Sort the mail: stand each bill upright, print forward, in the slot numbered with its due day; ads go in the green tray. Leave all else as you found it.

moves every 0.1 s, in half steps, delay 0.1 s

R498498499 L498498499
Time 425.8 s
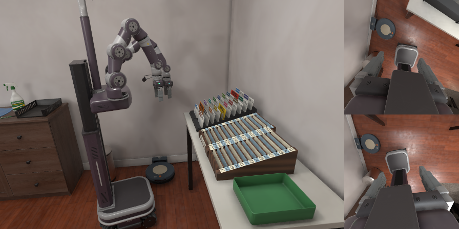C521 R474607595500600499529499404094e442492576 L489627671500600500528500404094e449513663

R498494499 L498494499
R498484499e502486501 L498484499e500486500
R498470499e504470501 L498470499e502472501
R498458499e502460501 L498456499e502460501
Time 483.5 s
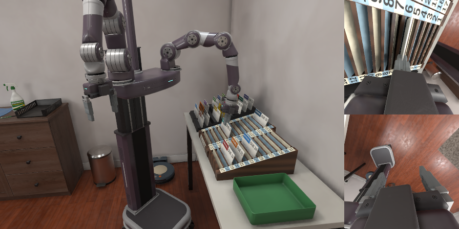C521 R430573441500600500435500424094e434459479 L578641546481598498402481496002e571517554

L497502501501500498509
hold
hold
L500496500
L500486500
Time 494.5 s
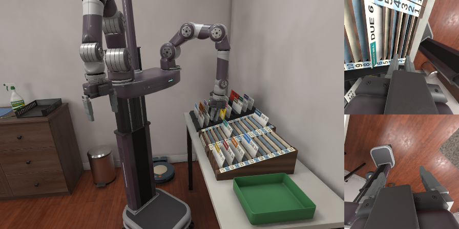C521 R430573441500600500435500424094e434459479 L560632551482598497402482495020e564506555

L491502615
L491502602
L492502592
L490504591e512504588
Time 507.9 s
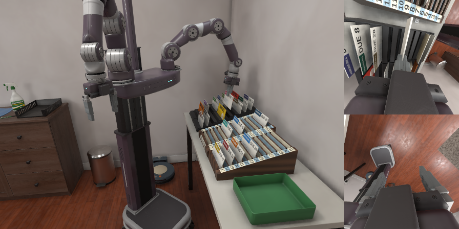C521 R430573441499600500435499424094e434458479 L595610600482598500402482495002e567496593

L445512401
L445516403
L445518403
L446518403
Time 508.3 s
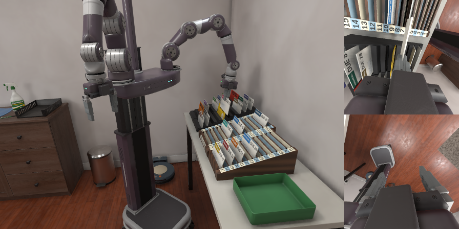C521 R430573441499600500435499424094e434458479 L584612579482598500402482495002e566492579

L444522405
Re499500502 L443528407e499514424
L446540412
L449552421
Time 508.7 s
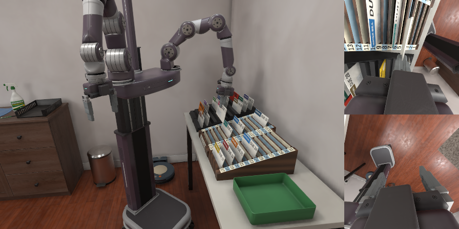C521 R430573441499600500435500424094e434459479 L573617559482598500402482495002e565494564

L459558443
L468558463500500500500
L481546481
L489532494
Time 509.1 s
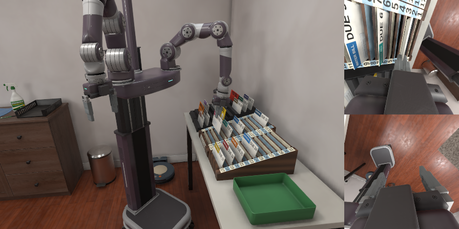C521 R430573440499600500435500424094e434459479 L564629546481598500402481495002e564504551

hold
hold
hold
L497500501
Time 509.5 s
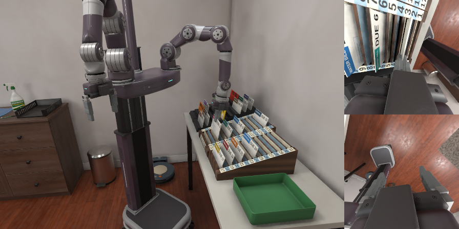C521 R430573441500600500435500424094e434459479 L563633545482598499402482495002e565508550

Re501508511 L497502501
L497508501
L496518501498500499500
L494532500
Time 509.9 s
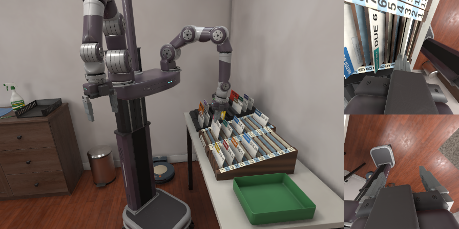C521 R430573441499600500435500424094e434460480 L563635545482598499402481495002e564509550

L489546501
L489546501
L491538501
L496522501
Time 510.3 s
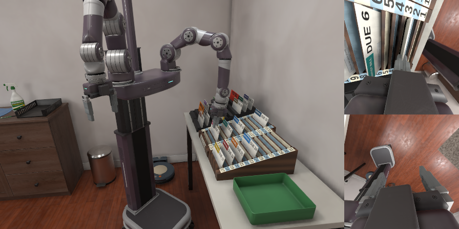C521 R430573441499600500435500424094e434459480 L561644544481598499402481495002e565517549

L495512503500500500510
L497504501500500500509
hold
L499498502
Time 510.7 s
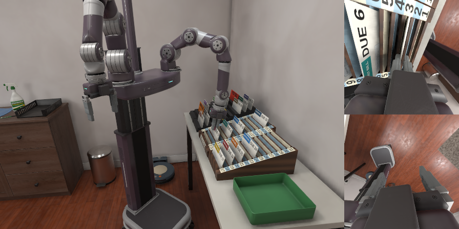C521 R430573441499600500435500424094e434460480 L560647544481598499402481495011e565521549

L499496502
L502484501
L505470504
L507456513
L506450529500500500509
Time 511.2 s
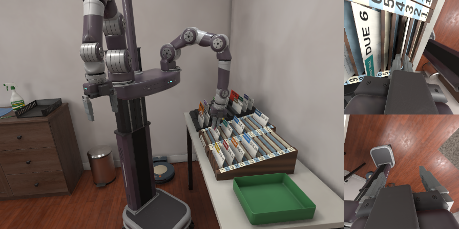C521 R430573441499600500435500424094e434460480 L561644545482598499402482495011e565518549

L502456561
L498470592
L495484610
L493492615
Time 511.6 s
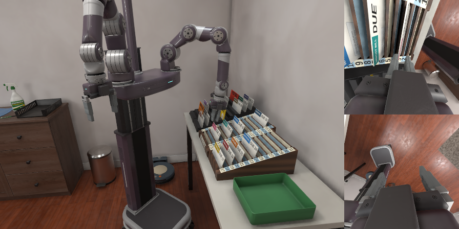C521 R430573440500600500435500424094e434460480 L562635556482598498402482495020e566509560

L493498615
L492500613500500500500
L490500610
L490500610
